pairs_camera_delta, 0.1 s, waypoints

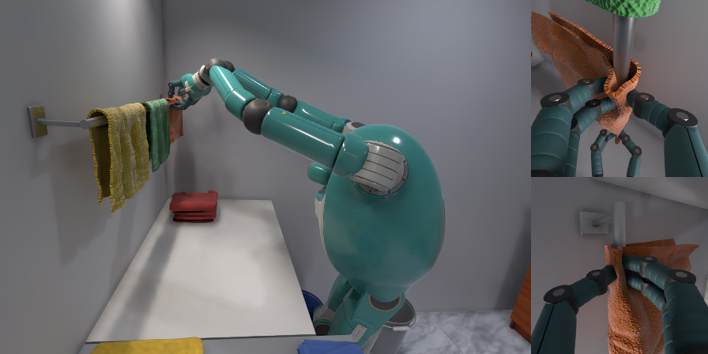R -365 -341 1263, -86 41 29, 49 81 32, 4, tips 0 -9 143, 12 11 145, -12 13 146. L -347 -288 1096, -80 29 53, -50 -81 -30, 7, tips 0 12 143, 12 -16 147, -12 -9 145. Base. Camera 1356, 6 -96 -29

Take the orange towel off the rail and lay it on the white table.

R: position x=+3 y=-1 z=-1 rotation rx=-0.1 ry=+0.0 rz=+0.0 grip=-4 thumb thumb_x=+0 thumb_y=+4 thumb_z=-1 index index_x=+0 index_y=-1 index_z=+0 middle middle_x=+0 middle_y=-6 middle_z=-1 | L: position x=+2 y=-1 z=-2 rotation rx=-0.1 ry=-0.1 rz=+0.0 grip=-7 thumb thumb_x=+0 thumb_y=-4 thumb_z=-1 index index_x=+0 index_y=+8 index_z=-3 middle middle_x=+0 middle_y=+4 middle_z=-1 | base forward=+0 left=+0 turn_left=+0.0
